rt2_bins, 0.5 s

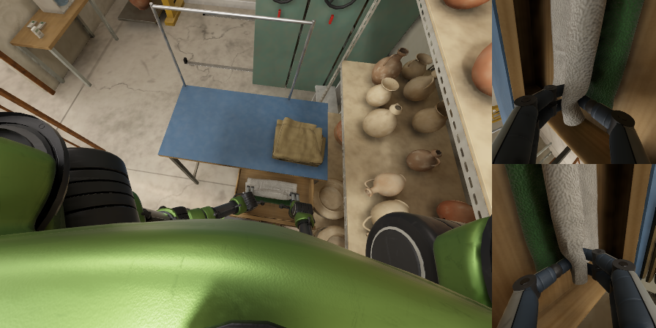R 316 -223 750, 67 0 -74, 74 0 67, 8, tips 0 -10 142, 12 15 146, -12 15 146. L 316 22 750, 67 1 -75, -75 0 -67, 6, tips 0 10 142, 12 -14 146, -12 -13 146. Base. Camera 86 8 1800, 35 6 -93, 16 -99 0

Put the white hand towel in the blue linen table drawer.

0 124 128 129 128 140 128 178 128 104 134 128 146 132 128 146 133 124 128 129 127 140 128 181 128 152 135 128 109 133 128 109 133 128 128 128
